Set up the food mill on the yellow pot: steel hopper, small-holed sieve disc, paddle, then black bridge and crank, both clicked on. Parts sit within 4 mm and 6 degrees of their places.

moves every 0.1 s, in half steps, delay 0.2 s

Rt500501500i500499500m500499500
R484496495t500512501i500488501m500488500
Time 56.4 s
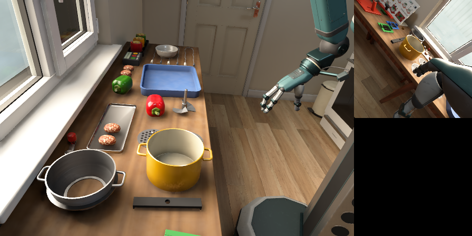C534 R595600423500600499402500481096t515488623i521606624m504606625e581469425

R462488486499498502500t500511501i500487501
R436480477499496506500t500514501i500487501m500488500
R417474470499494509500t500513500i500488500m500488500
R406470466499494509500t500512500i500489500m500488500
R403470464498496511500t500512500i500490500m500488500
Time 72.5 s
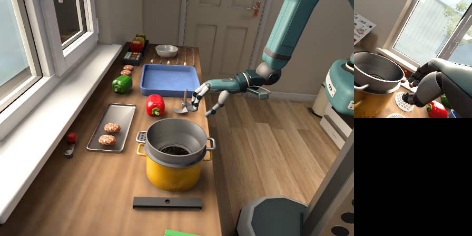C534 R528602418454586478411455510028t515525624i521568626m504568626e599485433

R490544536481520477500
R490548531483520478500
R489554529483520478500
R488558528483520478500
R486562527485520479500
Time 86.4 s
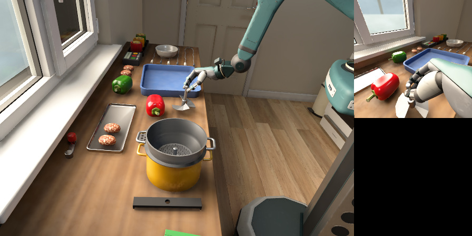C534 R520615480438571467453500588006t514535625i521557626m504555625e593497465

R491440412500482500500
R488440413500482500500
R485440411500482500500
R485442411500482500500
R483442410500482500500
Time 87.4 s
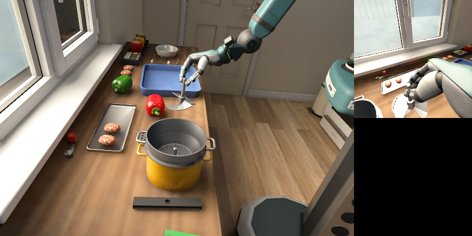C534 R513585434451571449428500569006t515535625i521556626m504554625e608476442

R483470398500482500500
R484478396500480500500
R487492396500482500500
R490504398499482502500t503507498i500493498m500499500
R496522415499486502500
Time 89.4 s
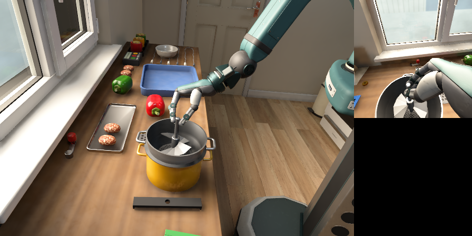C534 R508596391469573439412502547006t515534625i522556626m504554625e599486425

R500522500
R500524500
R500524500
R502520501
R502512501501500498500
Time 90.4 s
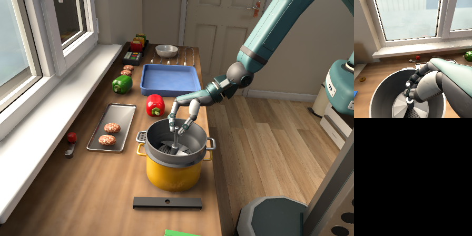C534 R508604391469573439412503547006t516534625i522556626m504554625e595492423

Rt500486503i498518503m501489485
Rt499469502i496538501m502485466
Rt499462499i496537500m502492457
Rt500469496i495531495m501501466
Rt500479496i497517496
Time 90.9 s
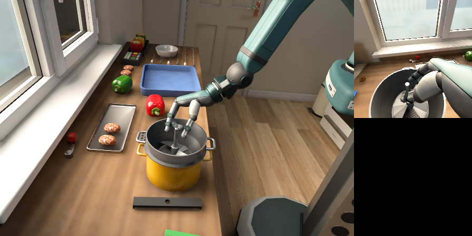C534 R508604391470573439412503547031t515515628i519582629m505540600e595492423

hold
hold
hold
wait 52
R504478509
R511456516502500501500t500511502i499493501
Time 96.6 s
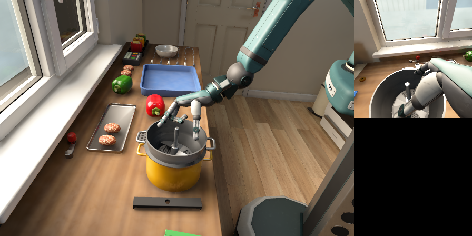C534 R508604391469573439412503547071t515487623i516604624m506543574e595492423

R524444515511494502500t500517502i499487501
R533444504518484504500i500488500
R540454489525478506500t500510500
R542468477526474507500t500509499i500492499
R541482471525472506500t500510499i500488500
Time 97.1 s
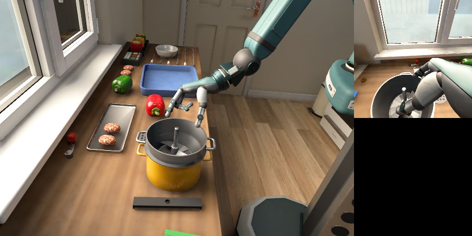C534 R514592394471578444409496541048t515503625i515590626m506543574e605481426

R537490466525472506500t500511500i500488500
R535498463524472507500t500503500i500496500
R530502462522472506500t500502500i500497500
R526508462522474506500t500502500i500498500
R523512463521474508500t500503500
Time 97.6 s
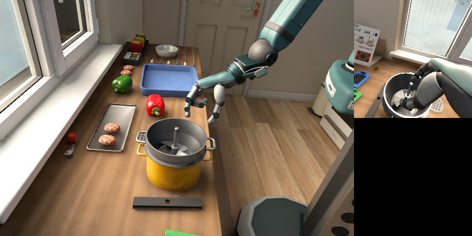C534 R523589387478587456403484517031t515515624i515578625m506543574e610477424

R520514460523472509500i500496500
R517516461523472509500t500499500i500499500
R514520462523474509500t500504500i500496500
R510522464523474509500t500501500i500501500
R506522464523474509500
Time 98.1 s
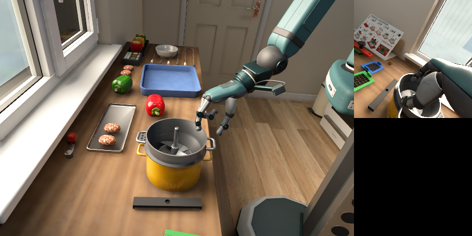C534 R529593378480593470404476488027t515517624i515575625m506543574e610478419

R503524464521474511500
R502528466523474512500
R499530467523474512500
R496530469523474512500
R492530471523474512500
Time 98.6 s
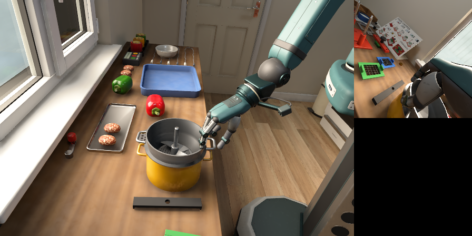C534 R530600369477596485413473459027t515518624i515576625m506543574e608482413

R489532472522476514500
R488534474522476514500
R485534474522476514500
R482534475523476512500
R479536477524476515500
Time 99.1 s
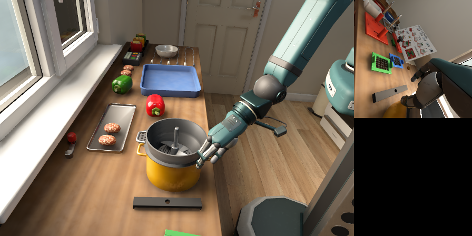C534 R527608362467595500428475435027t515518624i515576625m506543574e603490407

R477538481524476515500
R473542483524478515500
R469542486524478515500
R463544487524478515500
R459544491524478515500
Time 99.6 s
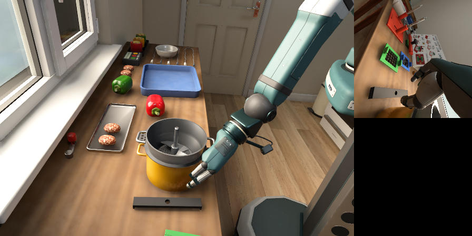C534 R520618357454588512448484416027t515518624i515576625m506543574e598501402

R454544495524480515500
R455544501520484513500
R468538502512490507500
R485530502505496503500
R496516500
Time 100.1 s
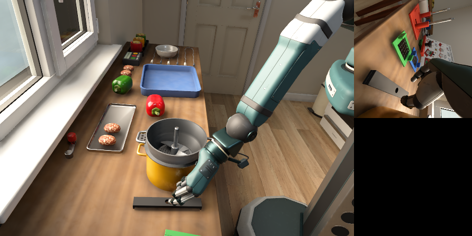C534 R508631356440577521466499406027t515518624i515576625m506543574e591518399

hold
hold
R502498501
R501502503
R496516502
R494530501499502502500
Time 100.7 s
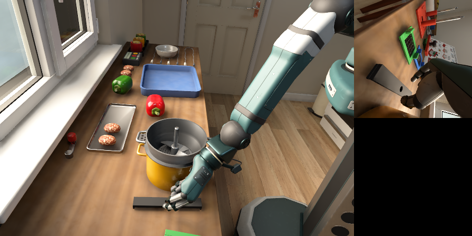C534 R506634356439577521467500406027t515518624i515576625m506543574e590520399

R493532503t500504500i500496500m500500499
R496524502t500503500i500497500m500500501
R497514501t500504500i500496500m500500499
Rt500499500i499500500m500500501
Rt500504499i500496499m500500499
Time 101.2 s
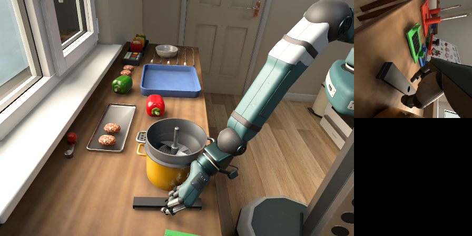C534 R505640356439576521466500406023t515520624i515573625m506543574e589526399

Rt500504500i500495500m500500501
hold
Rt500503500
Rt500501500i499500500
Rt500503499i500496499m500500499
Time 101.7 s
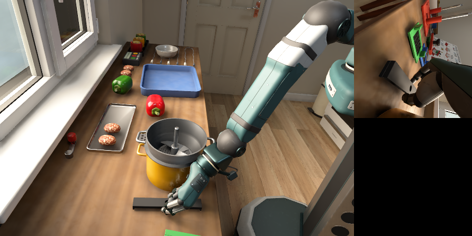C534 R505641356439576521466500406017t515524624i515569625m506543574e589527399

Rt500507498i501492498m500500497
Rt501510498i502489497
Rm500500497
Ri501491498m500500497
Rm500500497
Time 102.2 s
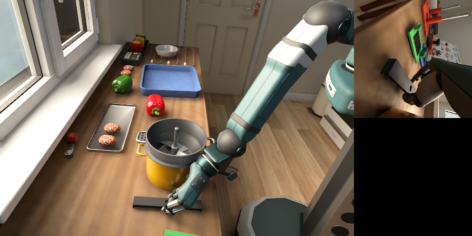C534 R505641356439576521466500406014t515526624i515567625m506543572e589527399

Rm500500497
R501496498t500509498i501490498m500500497
R505486489500498500500
R511472479500496500500m500500497
R515458472500496500500
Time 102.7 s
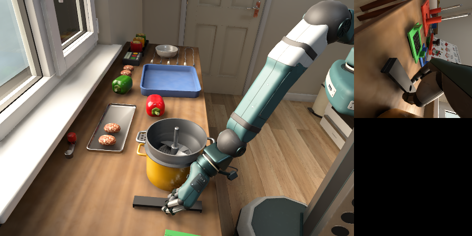C534 R505640356439576521467500406014t516526624i515567625m506543567e589527399

R518444471500496500500
R521424480501496498500m500501498
R523406493
R521398508500500500500
R514398523500502500500
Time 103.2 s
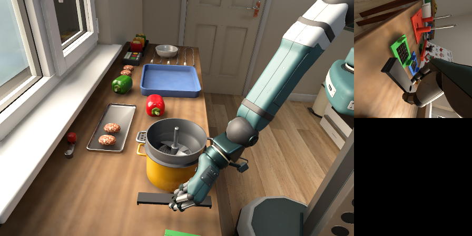C534 R510625350438577519471500404014t516526624i515567625m506544564e593516398

R505404538500504500500
R498410553500508500500
R489426571500512500500
R483442586500514500500
R481466596501516498500
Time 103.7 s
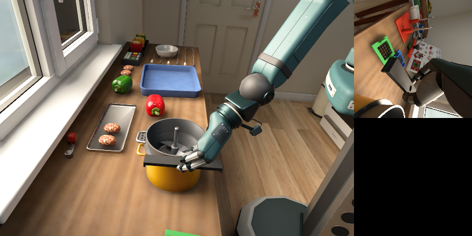C534 R512598361439576521466499406014t516526624i515567625m506544563e602491407

R481480599501516498500
R487492598500516500500
R493500587500514500500
R497508559500510500500
R498514529
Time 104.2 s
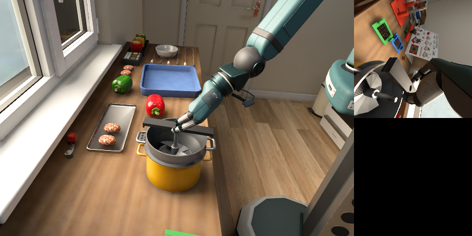C534 R508593383443577529454499411014t516526624i515567625m506544563e603485416

R500514512
hold
hold
R499498502500500500500
hold
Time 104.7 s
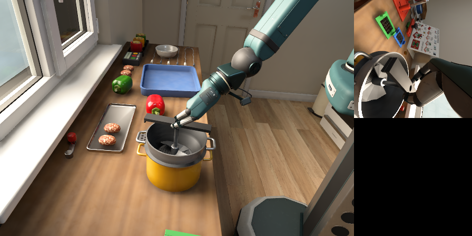C534 R508596389444577531451500413014t516526624i515567625m506544563e602485419

R498506499
R499514497
R499516497
R498514499
R500514500
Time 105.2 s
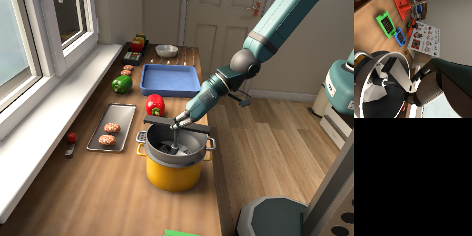C534 R508598389444577531451500413014t516526624i515567625m506544563e601487418

R502514501
R503518499
R501522498
R500522500
R500518500
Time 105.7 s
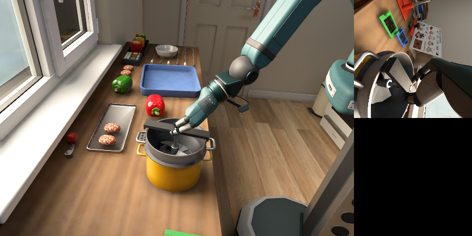C534 R508602389444577531451500413014t516526624i515567625m506544563e599489418

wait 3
R500502500t499507499i501492498m500501500
Rt500502500i501497500m500501500
Rt500499500i500501500m500499500
Rt500497500i500503500m500499500
Rt501495500i500505500
Rt500494500i500507500m500499505
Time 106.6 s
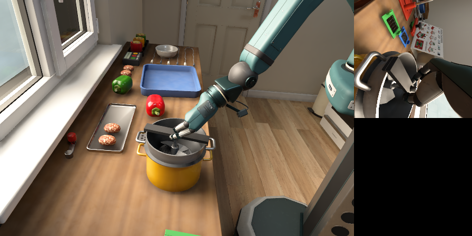C534 R508605389444577531451499413016t515525624i515567626m506545563e598491417

Rt500496500i500505500m500499507
Rm500500508
R500496500m500501506
R500486500
R501476503m500500502
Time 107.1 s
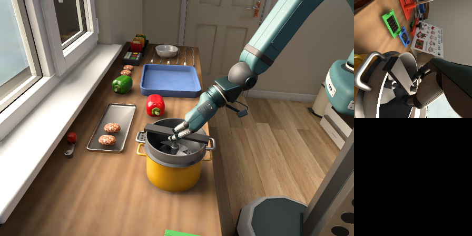C534 R508605389444577531451500413024t515520624i515574625m506543570e598491417

R498476511500502500500
R494482522500504500500m500500501
R490492531500506500500
R491500534500506500500
R495508523
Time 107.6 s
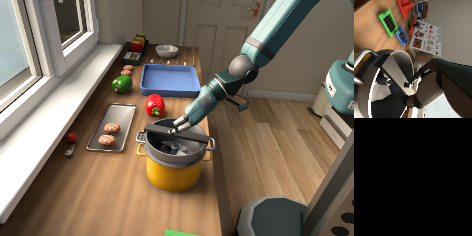C534 R507600391444577532450499414025t515519624i515575625m506543573e600488419

R498516511
R499520502
R500522500
R501528503
R501534503
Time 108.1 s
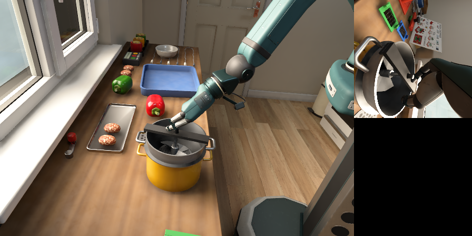C534 R506602395445576533447499415024t515519624i514574625m506544574e598489420

hold
R500528504i502502501
R500508504
R501486503
R503482488503496495500i503502501
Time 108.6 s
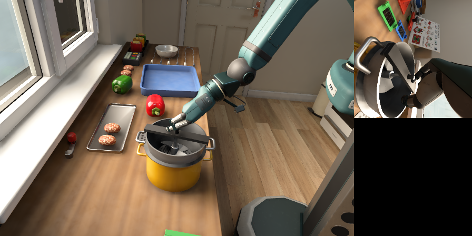C534 R506603395443575532447496415024t515519624i514573624m506544574e597490420

R507486474502494497500i501501501
R509500470501494498500i499500500
R507512474500494500500
R505522484i499499499
R503524495
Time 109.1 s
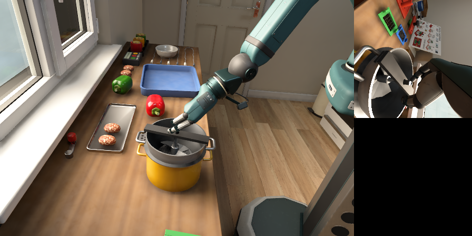C534 R508600391444577532450499413025t515519624i516576626m506544574e599488419

R501516498
hold
R500500500
Rt500505500i500496500
hold
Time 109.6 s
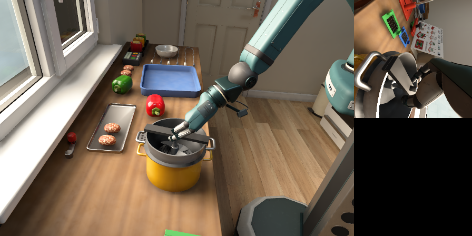C534 R508605389444577531451499413025t515519624i515574625m506544574e598491417

Ri500496500
Rt500504500i500496500
Ri500496500
Rt500503500i500496500
Rt500504500i500496500
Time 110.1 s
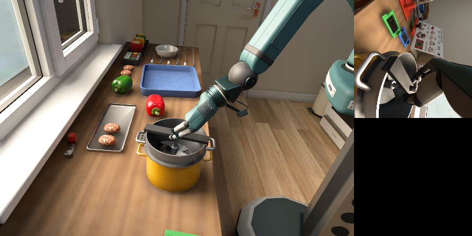C534 R508605389444577531451499413017t515525624i515569625m506544574e598491417

Rt500502500i500498500
Rt501507498i501493498m500500498
Rt501512497i502489497m500500497
Rm500500497
Rt501513497i501488497m500500497
Rm500500497
Rm500500497
Rm500500497
hold
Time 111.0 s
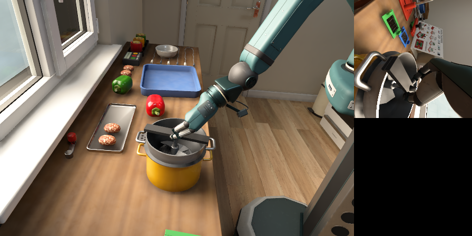C534 R508605389444577531451499413013t515527624i515566625m506544569e598491417

R499494502m500500497
R499488502
Rm500500497
hold
hold
Rm500501499
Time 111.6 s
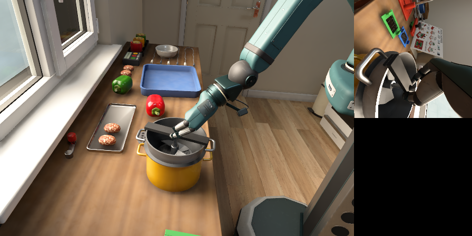C534 R508604389444577531451500413013t516527624i515566625m507544565e598490417

hold
R503500499
R503506499t499509498i501491498
Rt500503499i501497499
R500500500t500499500i500501500
